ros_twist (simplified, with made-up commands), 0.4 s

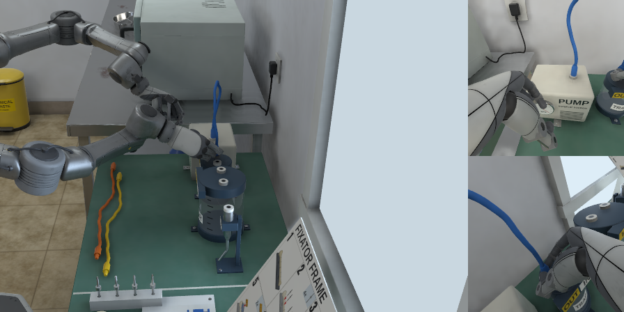R 825 211 149, 56 62 -56, 73 -68 -3, 1, tips 18 39 122, 19 65 123, 7 49 67, -11 47 60. L 659 347 139, 27 -40 -87, -80 -60 3, 15, tips 16 -29 122, 18 -73 123, 7 -47 80, -11 -43 71. Base. Camera 990 -1242 919, -7 88 -48, 99 10 4

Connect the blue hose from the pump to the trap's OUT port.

right_twist: {linear: {x: 0.004, y: -0.001, z: -0.003}, angular: {x: 0.00, y: 0.00, z: 0.00}}
right_gripper: {position: 0.002}
right_thumb: {thumb_x: -0.008, thumb_y: -0.075, thumb_z: 0.038}
right_index: {index_x: -0.014, index_y: 0.070, index_z: 0.043}
right_middle: {middle_x: 0.000, middle_y: 0.000, middle_z: 0.000}
right_ring: {ring_x: 0.000, ring_y: 0.000, ring_z: 0.000}
left_twist: {linear: {x: -0.001, y: 0.000, z: 0.001}, angular: {x: 0.00, y: 0.00, z: 0.00}}
left_gripper: {position: 0.015}
left_thumb: {thumb_x: 0.000, thumb_y: 0.000, thumb_z: 0.000}
left_index: {index_x: 0.000, index_y: 0.000, index_z: 0.000}
left_middle: {middle_x: 0.000, middle_y: 0.000, middle_z: 0.000}
left_ring: {ring_x: 0.000, ring_y: 0.000, ring_z: 0.000}
cmd_vel: {linear: {x: 0.000, y: 0.000}, angular: {z: 0.000}}
